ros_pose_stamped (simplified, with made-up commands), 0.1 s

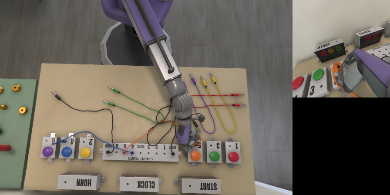R 613 588 87, 8 73 -67, 97 -22 -12, 0, tips 19 38 106, 19 58 103, 7 32 70, -8 29 64, -17 31 56. Base. Camera 718 388 1120, -21 -9 -97, -38 92 0
pose: {position: {x: 0.6127, y: 0.5883, z: 0.0874}, orientation: {x: -0.729, y: -0.553, z: -0.276, w: 0.294}}
gripper: {position: 0.0000}
thumb: {thumb_x: 0.0187, thumb_y: 0.0375, thumb_z: 0.1055}
index: {index_x: 0.0190, index_y: 0.0582, index_z: 0.1033}
middle: {middle_x: 0.0068, middle_y: 0.0324, middle_z: 0.0696}
ring: {ring_x: -0.0083, ring_y: 0.0287, ring_z: 0.0641}
little: {little_x: -0.0172, little_y: 0.0312, little_z: 0.0564}
base: {forward: 0.0000, left: 0.0000, turn_left: 0.000}

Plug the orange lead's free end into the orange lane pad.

pose: {position: {x: 0.6127, y: 0.5882, z: 0.0855}, orientation: {x: -0.723, y: -0.550, z: -0.288, w: 0.303}}
gripper: {position: 0.0005}
thumb: {thumb_x: 0.0212, thumb_y: 0.0615, thumb_z: 0.0845}
index: {index_x: 0.0245, index_y: 0.0357, index_z: 0.0853}
middle: {middle_x: 0.0068, middle_y: 0.0325, middle_z: 0.0697}
ring: {ring_x: -0.0087, ring_y: 0.0289, ring_z: 0.0625}
little: {little_x: -0.0166, little_y: 0.0313, little_z: 0.0572}
